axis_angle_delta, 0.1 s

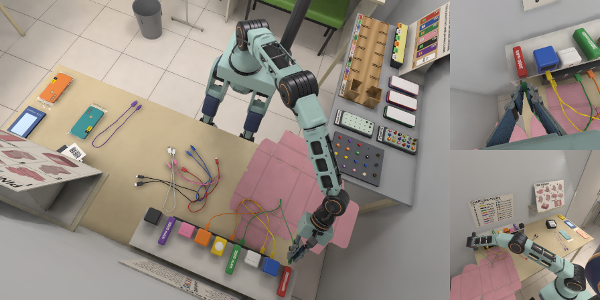R 703 424 145, 57 -3 -82, -3 -100 1, 11. Base. Camera 819 102 1105, -38 -4 -92, -34 93 10

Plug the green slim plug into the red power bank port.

position: 0.3 -0.1 0.0; rotation: 0.58 -0.81 0.00 0.7; gripper: 0.0
base: 0.0 0.0 0.0
